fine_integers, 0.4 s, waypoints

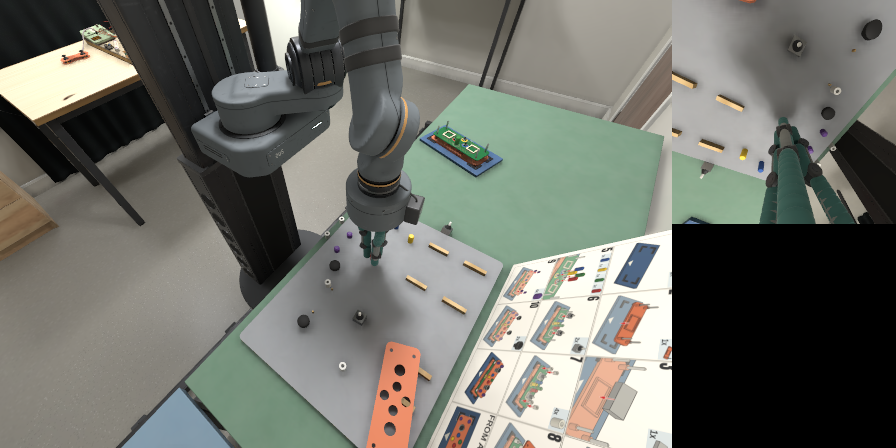R 440 -68 51, 1 0 -100, -29 -96 0, 11. Base. Camera 605 -362 572, -41 47 -78, 79 61 -5
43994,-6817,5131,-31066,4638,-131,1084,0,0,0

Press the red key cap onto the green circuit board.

43062,9108,7405,-31350,-935,-10,592,0,24,1
